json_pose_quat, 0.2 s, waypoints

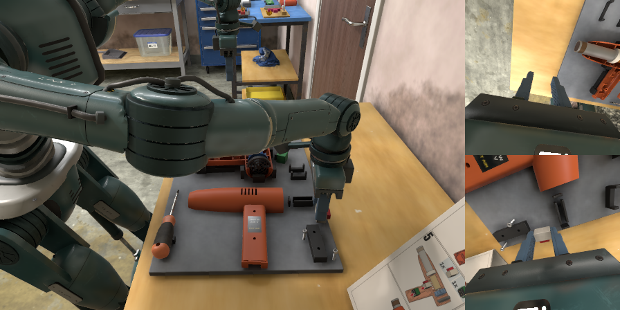R 582 -131 48, 0 -1 -100, 14 99 -1, 32. L 405 333 163, 0 0 -100, -1 -100 0, 36. Base. Camera 419 -579 497, -2 82 -57, 100 -1 -4
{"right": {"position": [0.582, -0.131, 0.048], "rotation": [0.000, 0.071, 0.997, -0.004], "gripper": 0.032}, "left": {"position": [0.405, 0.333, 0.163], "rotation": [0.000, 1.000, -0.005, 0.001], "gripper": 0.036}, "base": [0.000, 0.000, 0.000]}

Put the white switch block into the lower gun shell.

{"right": {"position": [0.577, -0.125, 0.065], "rotation": [-0.004, 0.040, 0.999, -0.004], "gripper": 0.022}, "left": {"position": [0.405, 0.334, 0.163]}}
